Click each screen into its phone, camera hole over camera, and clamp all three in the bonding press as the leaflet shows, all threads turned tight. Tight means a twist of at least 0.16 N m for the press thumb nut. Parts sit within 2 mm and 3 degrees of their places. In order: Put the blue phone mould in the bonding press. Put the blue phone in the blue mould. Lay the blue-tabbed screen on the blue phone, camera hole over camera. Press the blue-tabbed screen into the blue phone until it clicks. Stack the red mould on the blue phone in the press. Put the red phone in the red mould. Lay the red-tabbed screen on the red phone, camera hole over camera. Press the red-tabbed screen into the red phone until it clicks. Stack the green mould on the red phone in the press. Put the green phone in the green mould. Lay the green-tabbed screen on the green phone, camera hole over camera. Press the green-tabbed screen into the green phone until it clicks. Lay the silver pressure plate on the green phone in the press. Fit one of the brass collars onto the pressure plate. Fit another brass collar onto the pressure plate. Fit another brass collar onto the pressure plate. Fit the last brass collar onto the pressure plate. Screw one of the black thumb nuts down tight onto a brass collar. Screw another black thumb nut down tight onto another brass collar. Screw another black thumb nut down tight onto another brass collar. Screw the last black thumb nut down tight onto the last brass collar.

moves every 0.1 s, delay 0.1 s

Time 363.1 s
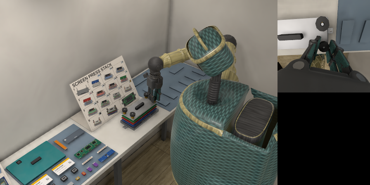C536 R527798649499600499595501532028e638735699

R499498500501532499500
R499498500501517499500
R499498500501506499500
hold
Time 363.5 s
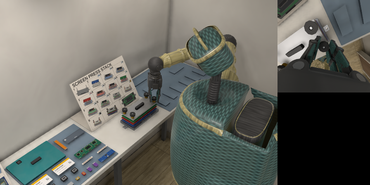C536 R527798649499600500600501503028e637735699

hold
R499498500500507499500
R499498500500514499500
R499498500500517499500e499502501
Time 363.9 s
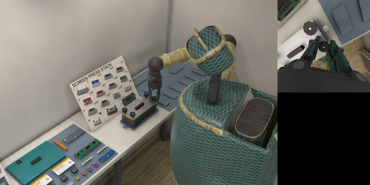C536 R527798649500600500600500493028e637734699

R499498500500517499500
R499498500500511499500
hold
hold
